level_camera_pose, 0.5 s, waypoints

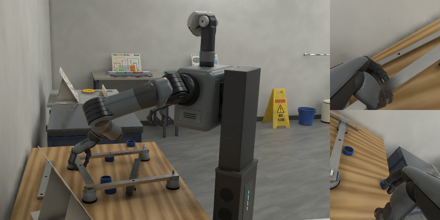R -33 546 2070, 0 100 0, -97 0 24, 44, tips 17 17 123, 26 77 124, 6 77 124, -15 77 121. L -367 625 1600, -2 100 9, 92 -2 39, 24, tips 17 -29 122, 26 -69 124, 6 -70 124, -15 -69 121. Base. Camera 712, 1 22 98, 100 -3 0
R492637767500600500403500524044t500500500i500500500m500500500r500500500 L408656650498600509592498539024t500500500i500500500m500500500r500500500 B500500500

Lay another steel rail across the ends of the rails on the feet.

R492637767500600500403500523044i500501500 L408658650498600509592498539009t504473489i499517495m500506498r500505498
